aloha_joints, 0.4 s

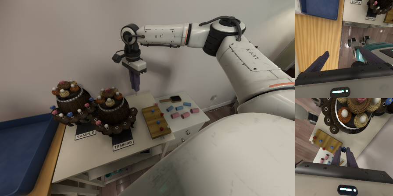R joints 105 39 -104 83 -78 86 -57, 536 -234 245, 1 1 -100, 99 16 2, 20. L joints 28 138 17 115 -27 106 -150, 208 309 512, 0 0 -100, 0 -100 0, 128. Torso joints 369. Base. Head -34 45. Camera 137 -46 600, 59 -39 -71, -56 -83 0
[0.481, 2.407, 0.301, 2.012, -0.464, 1.852, -2.613, 1.00, 1.833, 0.684, -1.816, 1.441, -1.361, 1.503, -1.002, 0.16, 0.369, 0.000, 0.000, 0.000, -0.593, 0.787]

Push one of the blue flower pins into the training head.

[0.480, 2.410, 0.303, 2.006, -0.462, 1.856, -2.615, 1.00, 1.961, 0.527, -1.768, 1.293, -1.256, 1.632, -0.982, 0.00, 0.367, 0.000, 0.000, 0.000, -0.593, 0.787]
